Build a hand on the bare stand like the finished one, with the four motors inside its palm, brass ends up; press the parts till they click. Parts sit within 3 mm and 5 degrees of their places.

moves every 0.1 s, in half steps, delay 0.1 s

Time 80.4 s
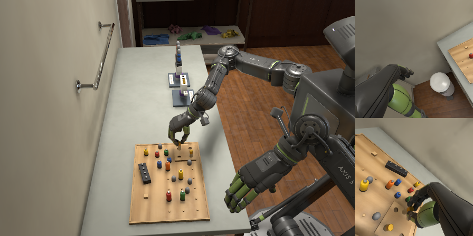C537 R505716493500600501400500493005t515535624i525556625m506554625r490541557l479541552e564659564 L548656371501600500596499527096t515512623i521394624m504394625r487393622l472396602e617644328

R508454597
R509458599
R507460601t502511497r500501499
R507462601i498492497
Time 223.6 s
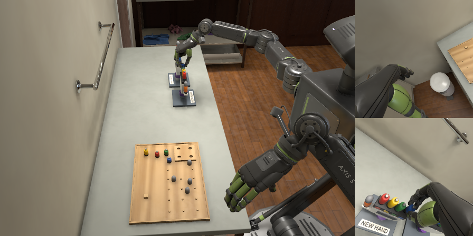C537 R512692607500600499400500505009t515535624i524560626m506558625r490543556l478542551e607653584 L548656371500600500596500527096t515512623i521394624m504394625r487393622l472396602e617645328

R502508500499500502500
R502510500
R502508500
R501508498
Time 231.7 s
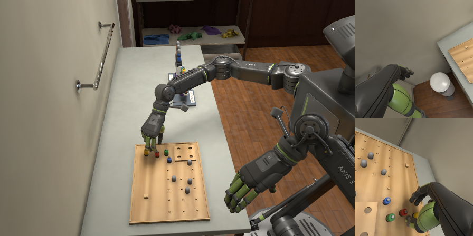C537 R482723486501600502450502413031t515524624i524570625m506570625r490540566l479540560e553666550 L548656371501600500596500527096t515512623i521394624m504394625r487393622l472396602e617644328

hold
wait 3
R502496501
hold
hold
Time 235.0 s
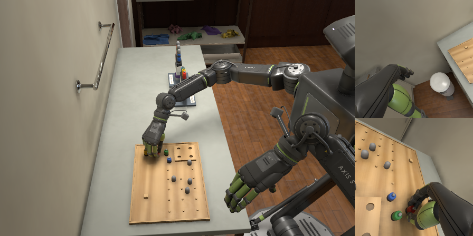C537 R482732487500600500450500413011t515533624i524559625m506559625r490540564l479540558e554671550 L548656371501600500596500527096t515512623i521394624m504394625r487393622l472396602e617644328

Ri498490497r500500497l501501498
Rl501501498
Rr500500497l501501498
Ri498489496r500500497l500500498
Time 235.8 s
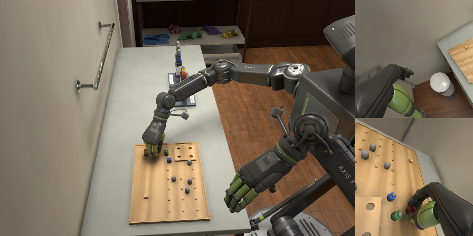C537 R482731487500600500450500413010t515534624i523559625m506558625r490540558l479540553e554670550 L548656371501600500596499527096t515512623i521394624m504394625r487393622l472396602e617644328

R517438551500512500500r499501499l500501498
R524434570500516500500e541464556
R530436583500518500500e550466559
R531438589500520500500r500502499e556470558
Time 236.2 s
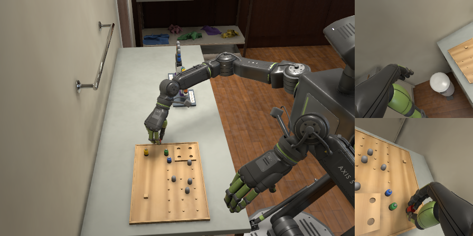C537 R485719497500600500443500418010t515534624i523559625m506558625r490541557l478541551e560664559 L548656371501600500596499527096t515512623i521394624m504394625r487393622l472396602e617644328

R532440591500522500500e559474553
R532444591500522500500e562478548
R530446593500522500500e560480542
R531448595500522498500
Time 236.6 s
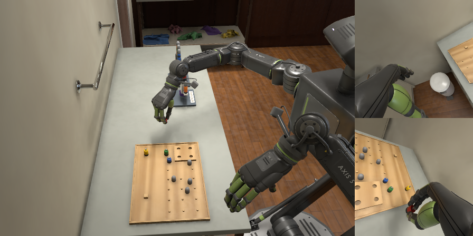C537 R491706516499600500431500428010t515534624i523559625m506558625r490543556l478542551e573658571 L548656371500600500596500527096t515512623i521394624m504394625r487393622l472396602e617644328

R533450595500522498500
R533450595500522500500
R533452595500522500500
R533452595500524500500
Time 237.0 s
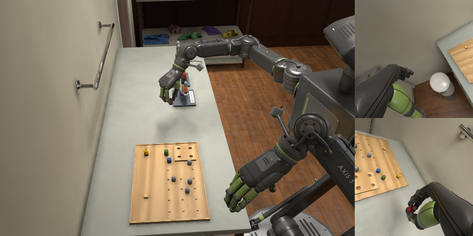C537 R497696537499600500420499440010t515534624i523559625m506558625r490543556l478542551e586655579 L548656371501600500596499527096t515512623i521394624m504394625r487393622l472396602e617644328

R531454597500524500500
R532456599500524500500
R534460599500522500500
R534462599500522500500
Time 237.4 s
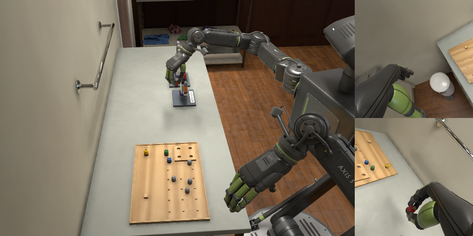C537 R503687559499600499410499455010t515534624i523559625m506558625r490543556l478542551e597653582 L548656371501600500596499527096t515512623i521394624m504394625r487393622l472396602e617644328

R534466599500524500500
R533476597500524500500e527504508
R531486589500522500500
R522508561500516500500
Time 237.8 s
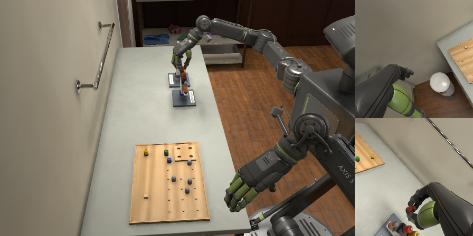C537 R510680580499600499404499472010t515534624i523559625m506558625r490543556l478542551e605653584 L548656372500600500596500527096t515512623i521394624m504394625r487393622l472396602e617644328

R512524532502508500500
R505520511
hold
Rt501518494
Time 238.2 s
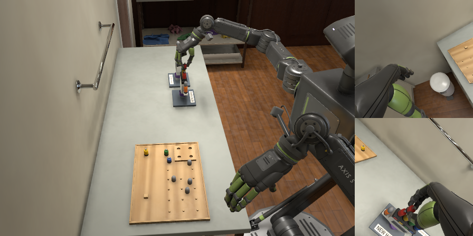C537 R513683590499600499402499479010t515534624i523559625m506558625r490543556l478542551e608653585 L548656372500600500596500527096t515512623i521394624m504394625r487393622l472396602e617644328

hold
hold
hold
R501496496
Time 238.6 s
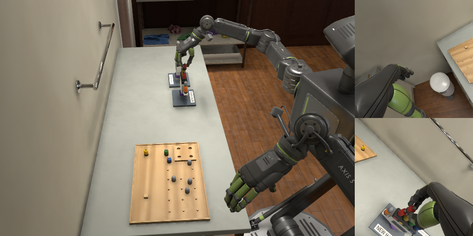C537 R513684590499600499402499479010t514534624i523558625m506558625r490543556l478542551e608653585 L548656371500600500596500527096t515512623i521394624m504394625r487393622l472396602e617644328

R500496494
hold
hold
hold
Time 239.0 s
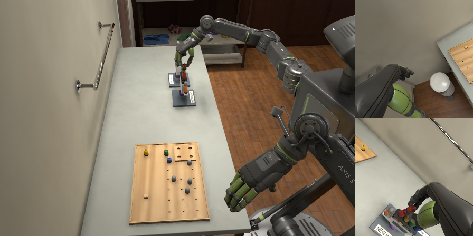C537 R513683589499600500402499479010t514534624i523558625m506558625r490543556l478542551e608653585 L548656371500600500596500527096t515512623i521394624m504394625r487393622l472396602e617644328

R500504500
R498510499
R500510498
R501508498
R502508500
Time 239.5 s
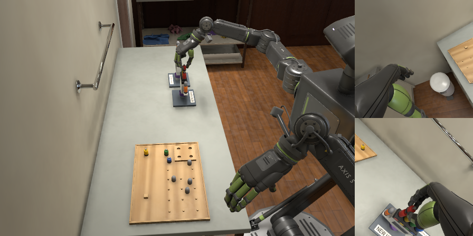C537 R513685589499600500402499479010t514534624i523558625m506558625r490543556l478542551e608653585 L548656372500600500596500527096t515512623i521394624m504394625r487393622l472396602e617644328

R501508498
R501508498
R501506498
R502502500
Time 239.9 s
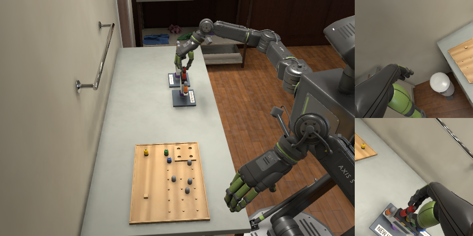C537 R513688589499600499402499479010t514534624i523558625m506558625r490543556l478542551e609653585 L548656372500600500596500527096t515512623i521394624m504394625r487393622l472396602e617644328

hold
hold
R502508500t503521492i498488495m500490496
R502514501t504523491i498487495m500489495
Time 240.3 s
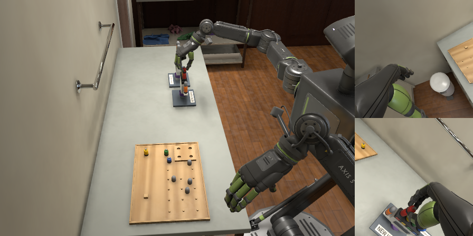C537 R513688589499600499402499479010t514534624i523558625m506558625r490543556l478542551e609653585 L548656371500600500596500527096t515512623i521394624m504394625r487393622l472396602e617644328

R503518503t504524491
R503524505
R503530505
R503536505t504524490i497489496
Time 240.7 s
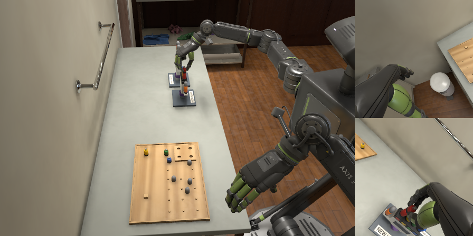C537 R513688589497600499402497479009t514534624i524557625m506558624r490543556l478542551e609653585 L548656371500600500596500527096t515512623i521394624m504394625r487393622l472396602e617644328

hold
hold
R501524504
R500514502
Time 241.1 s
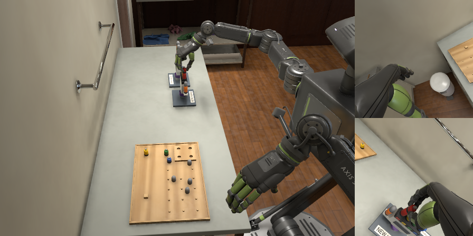C537 R513689589496600499402496479009t514535623i524558625m506559624r490543556l478542551e610653585 L549656371500600500596500527096t515512623i521394624m504394625r487393622l472396602e617644328

R500508500
R500502498
hold
hold
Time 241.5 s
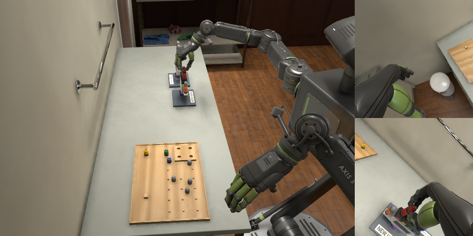C537 R513689589498600499402498479009t514535623i524559625m506559625r490543556l478542551e609653585 L548656371500600500596500527096t515512623i521394624m504394625r487393622l472396602e617644328

hold
R500498498
R500494498
R499494496
hold
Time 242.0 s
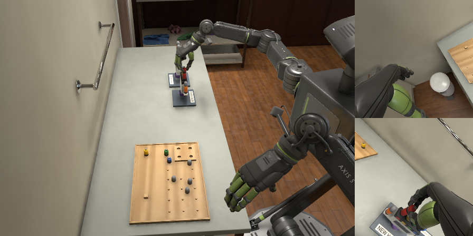C537 R513688589499600499402499479009t514535623i524559625m506559625r490543556l478542551e609653585 L548656372500600500596500527096t515512623i521394624m504394625r487393622l472396602e617644328

hold
Rt503518494i498491497m499491496
Rt501506498i499497499m500497499
Rt500499500i500501500m500501500
Rt500497500i500503500m501504500
Rt500496500i500505500m500505500
Rt501492500i500510500m500510500r500498504l500499504
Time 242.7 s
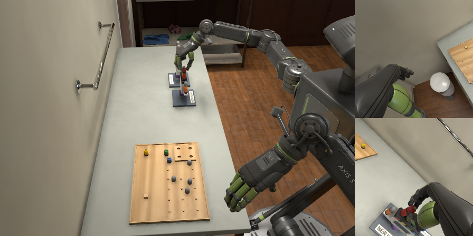C537 R513688589499600499402499479014t514531624i523560625m506560625r490543556l478542551e609653585 L548656372500600500596500527096t515512623i521394624m504394625r487393622l472396602e617645328

R502496500t501492500i500508500m500507500r500499504l500499503
Rt501496501r500498507l501498506
Ri500501500l500499503
Rr500500504
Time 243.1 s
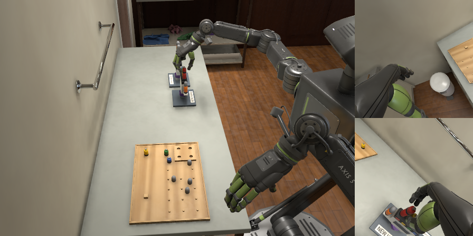C537 R513688589499600499402499479030t514524624i523569625m506569625r490541560l478540554e609653585 L548656371500600500596500527096t515512623i521394624m504394625r487393622l472396602e617644328

Rr500500502l500500502
Rr500500502
hold
R501496498r500500502l501500502
R501484498
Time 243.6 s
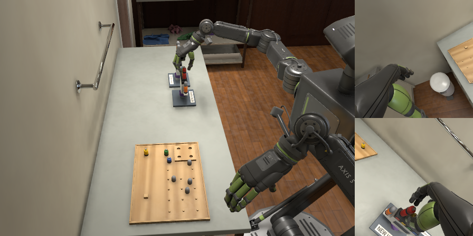C537 R513688589499600499402499479029t515525625i523569625m506569625r490541565l478539558e609653585 L548656371500600500596500527096t515512623i521394624m504394625r487393622l472396602e617644328

R498470490
R487470466500502500500
R476478438500504500500t500499500i500501500m500501500
R466492416500506500500
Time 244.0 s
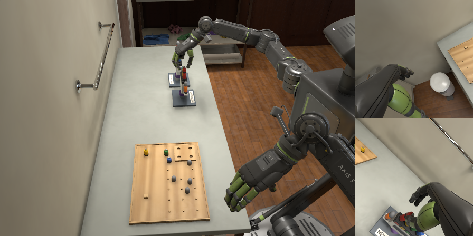C537 R511683584499600499402499480029t515525625i523569625m506569625r490541566l479539559e607653584 L548656372500600500596500527096t515512623i521394624m504394625r487393622l472396602e617644328

R459504403500508500500
R458514399500508500500
R458518399500508500500
R458522399500508500500
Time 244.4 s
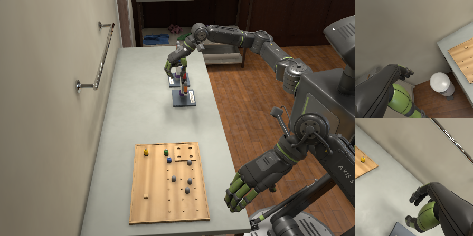C537 R502685564499600500401499485031t514524625i523570625m506570625r490541566l479539559e600653583 L548656371500600500596500527096t515512623i521394624m504394625r487393622l472396602e617644328

R458524399500508500500
R460526401500506500500
R461528403500506500500
R461530403500508500500e432508470
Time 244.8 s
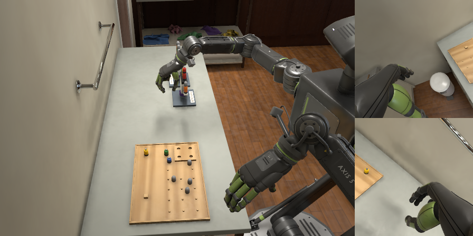C537 R493691543500600500400500491031t514524625i523570625m506570625r490541566l479539559e587655579 L548656371501600500596500527096t515512623i521394624m504394625r487393622l472396602e617644328

R461532403500508502500e430508462
R461532405500508502500e431508458
R461536405500506500500
R462534407500506500500
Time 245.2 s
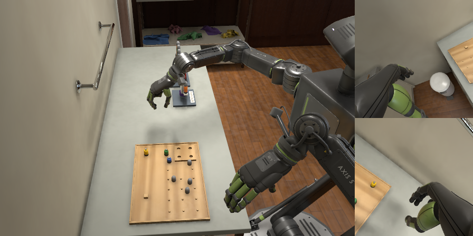C537 R484699522500600500400500496031t514524625i523570625m506570625r490541566l479539559e572657571 L548656371501600500596499527096t515512623i521394624m504394625r487393622l472396602e617645328

R462538407500508500500
R462542409500508502500
R463546410500506502500
R467552418498506500500
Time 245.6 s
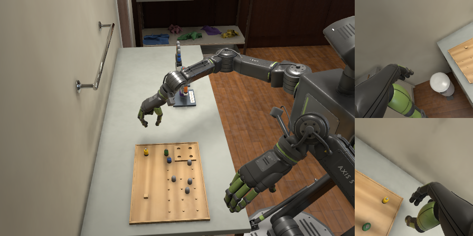C537 R475708502500600501400500501031t514524625i523570625m506570625r490541566l479539559e558661557 L548656371501600500596500527096t515512623i521394624m504394625r487393622l472396602e617644328

R471554429498506500500
R482550453
R492542477
R499524494500500502500
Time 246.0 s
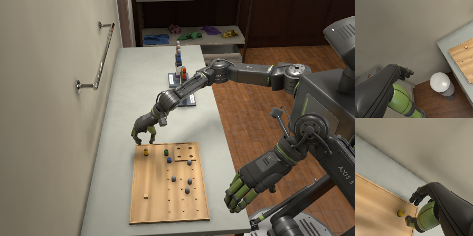C537 R470720489500600500400500505031t514524625i523570625m506570625r490541566l479539559e549666544 L548656371501600500596499527096t515512623i521394624m504394625r487393622l472396602e617644328

hold
hold
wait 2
R502498501
R503498503
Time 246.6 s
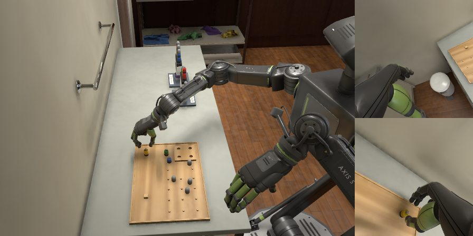C537 R470722489500600500400500505031t514524625i523570625m506570625r490541566l479539559e549668543 L548656371500600500596500527096t515512623i521394624m504394625r487393622l472396602e617644328

hold
hold
hold
R503510503502500500500
R501522504501500498500
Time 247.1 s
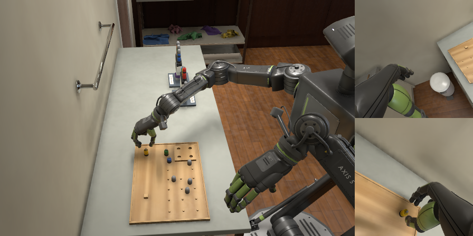C537 R470722489500600500400500505031t514524625i523570625m506570625r490541566l479539559e549668543 L548656371500600500596500527096t515512623i521394624m504394625r487393622l472396602e617644328

R500530502e499504494
R502530500
R502524500
R502520501
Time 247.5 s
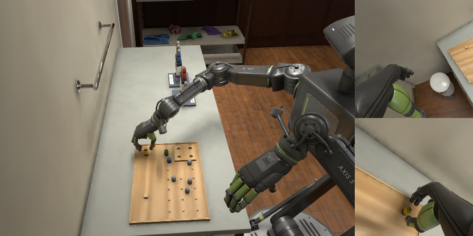C537 R470729490501600501400501505031t514524625i523570625m506570625r490541566l479539559e549670542 L548656371501600500596500527096t515512623i521394624m504394625r487393622l472396602e617644328

R502510501
R502506501
hold
hold
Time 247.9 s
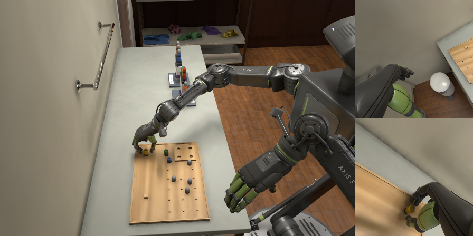C537 R470731490501600501400501505031t514524625i523570625m506570625r490541566l479539559e549671542 L548656371501600500596500527096t515512623i521394624m504394625r487393622l472396602e617644328

Rt501506500i500495500m500495500
hold
Rt500506500i500495500m500495500
Rt500505500i500495500m500495500
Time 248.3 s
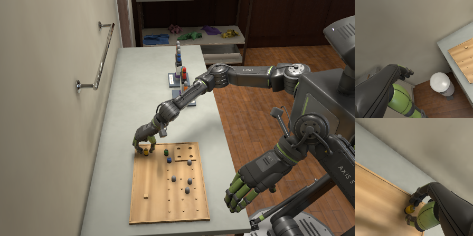C537 R470731490501600501400501505024t515528625i523566625m506567625r490541566l479539559e549671542 L548656371500600500596500527096t515512623i521394624m504394625r487393622l472396602e617644328

R502498500t500504500i500495500m500495500
Rt500505500i500495500m500495500
Rt500505500i500494500m500495500
Rt500500499i500499500m500495500
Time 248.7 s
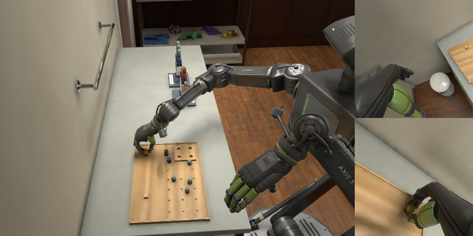C537 R470731490501600501400501505014t515532625i524561626m506561625r490541566l479539559e549671542 L548656371500600500596500527096t515512623i521394624m504394625r487393622l472396602e617644328

Rt500500499i500500499m500495500
Rt501508498i499495498m500498499
Rt502517496i499492498m500497498r500500497l500500498
Rt502520494i499490498m500495497
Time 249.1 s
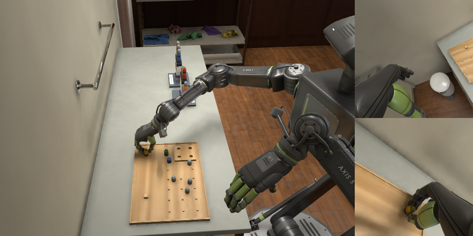C537 R470731490501600501400501505012t515531625i524560625m506557626r490541566l479539559e549671542 L548656371500600500596500527096t515512623i521394624m504394625r487393622l472396602e617644328

Rr500500497l501500497
Rt502516495i498489497m499493497r500500497
Ri497489496r500500497l501501498
Rr500500497l500500498
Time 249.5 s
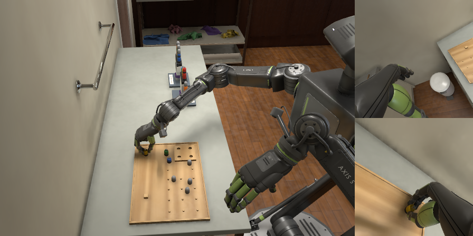C537 R470731490501600501400501505009t514535624i525560626m507558625r490541563l479539557e549671542 L548656371500600500596500527096t515512623i521394624m504394625r487393622l472396602e617644328

hold
Rm500494497r500500497l500500498
hold
R502490501
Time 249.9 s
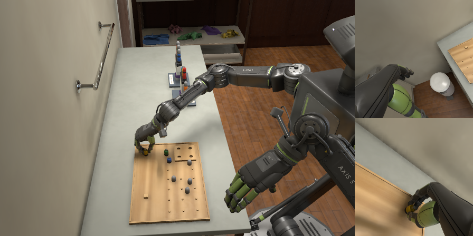C537 R470731490501600501400501505009t514534625i524560626m506557625r490541559l479540554e549671542 L548656371500600500596500527096t515512623i521394624m504394625r487393622l472396602e617644328

R503474503r500501498l500501498
R508456516
R518442537
R525432558t504517494r499501499l500501499
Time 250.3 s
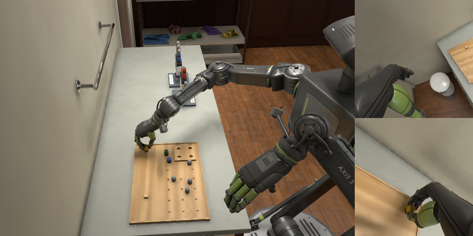C537 R471725492501600501400501505009t514534625i524560626m506557625r490541557l479541552e550669544 L548656371501600500596499527096t515512623i521394624m504394625r487393622l472396602e617644328

R531430573
R535432582
R536434584500500500500t504518494i498488496r500501499
R536438586t504520493i498487495m500493496
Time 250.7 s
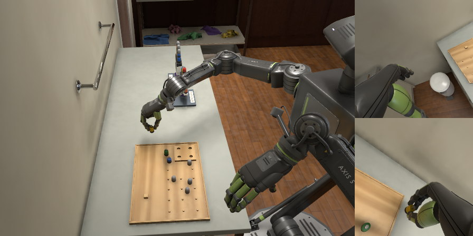C537 R477711508500600501400500505009t514534624i524560626m506557625r490542557l478542551e558663557 L548656371500600500596500527096t515512623i521394624m504394625r487393622l472396602e617644328

R537440588t504521492i497486495m500492496
R539442589
R539444587500500500500
R539444589t503516495i498489496m500495498
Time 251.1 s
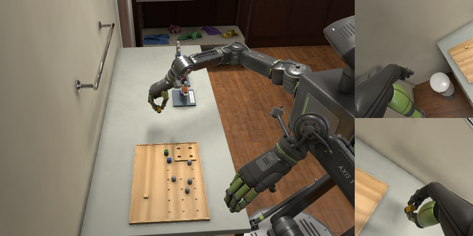C537 R485699527500600501400500505009t515535624i524560626m506557625r490543556l478542551e570658569 L548656371501600500596499527096t515512623i521394624m504394625r487393622l472396602e617644328

R540446591i498488496
R540448591
R540450591
R540452591
